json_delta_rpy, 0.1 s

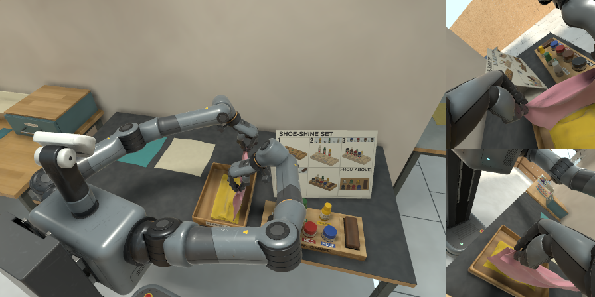R 449 -263 195, 0 4 -100, -20 98 3, 0, tips 17 38 123, 24 54 125, 6 52 124, -14 43 56. L 640 -223 224, 0 -2 -100, -36 93 -2, 0, tips 17 -33 123, 23 -47 124, 6 -44 123, -14 -43 56. Base. Camera -182 -542 994, 66 35 -66, 44 -90 -3

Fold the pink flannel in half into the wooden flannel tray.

{"right": {"position": {"x": -0.3, "y": 2.5, "z": -4.4}}, "left": {"position": {"x": -0.7, "y": 3.1, "z": -3.9}, "rotation": {"roll": 0.0, "pitch": 0.0, "yaw": 0.7}}}
